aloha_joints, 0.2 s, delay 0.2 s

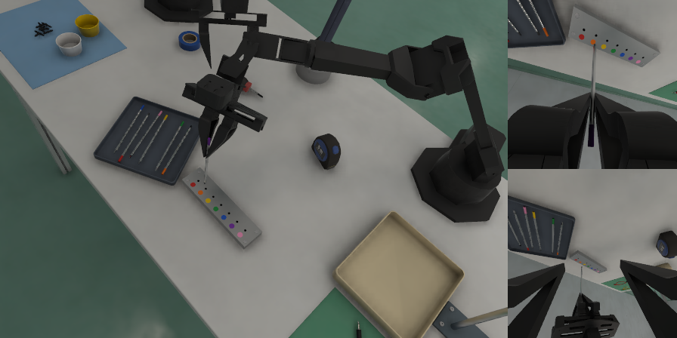R joints 63 2 106 -17 40 28, 307 -72 170, 41 40 -82, -70 71 -1, 66. L joints 56 42 47 -38 77 74, 493 45 154, 63 14 -76, -23 97 -1, 3. Camera 785 295 713, -48 -25 -84, -63 77 14
[0.981, 0.742, 0.829, -0.669, 1.337, 1.296, 0.05, 1.097, 0.031, 1.843, -0.292, 0.698, 0.481, 1.00]

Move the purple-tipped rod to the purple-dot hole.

[0.927, 0.597, 1.022, -0.568, 1.186, 1.088, 0.00, 1.097, 0.031, 1.844, -0.292, 0.698, 0.481, 1.00]
